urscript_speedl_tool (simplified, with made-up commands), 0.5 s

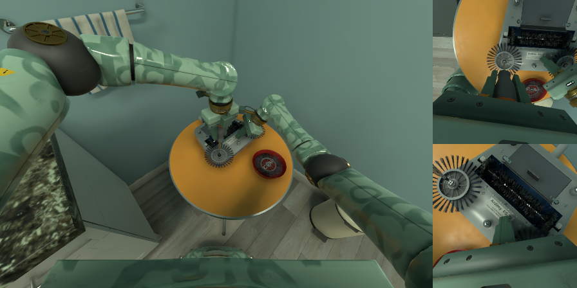R 106 523 458, -51 86 3, -12 -11 99, 0. L 11 395 355, -1 100 1, 84 0 54, 32. Base. Head 0 52. Camera 1334, 0 79 62, 100 0 0

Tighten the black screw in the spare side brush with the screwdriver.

right: speedl(in_tool([0.000, 0.000, 0.000, 0.00, 0.00, 0.00]), a=5)
right: rq_move(255)
left: speedl(in_tool([0.000, -0.003, -0.001, 0.03, -0.01, -0.76]), a=5)
left: rq_move(255)
set_base([0.000, 0.000, 0.000])
set_head([0.00, 0.00])
